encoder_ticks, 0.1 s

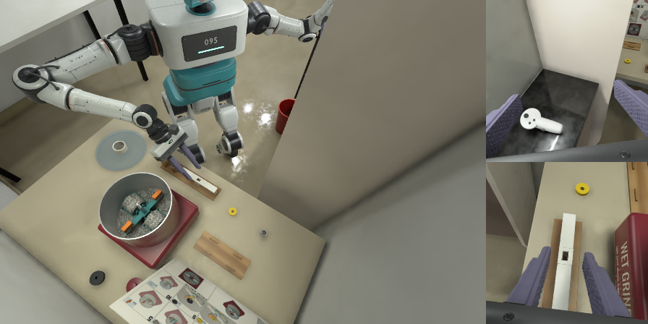R joints 94 76 -110 133 -124 46 40, 451 -216 851, 53 31 -79, 50 -86 0, 45. L joints -5 67 61 119 -74 91 -5, 393 392 1137, 72 -46 -52, -50 -86 6, 128. Torso joints 298. Base. Camera 854 -281 1627, -40 29 -87, 45 89 8
3117,2907,800,3566,634,2571,2508,45,1992,2808,2738,3400,1209,3080,1994,128,298,0,0,2048

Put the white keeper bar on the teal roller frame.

3115,2906,800,3566,631,2573,2511,45,1992,2808,2738,3400,1209,3080,1994,128,298,0,0,2048
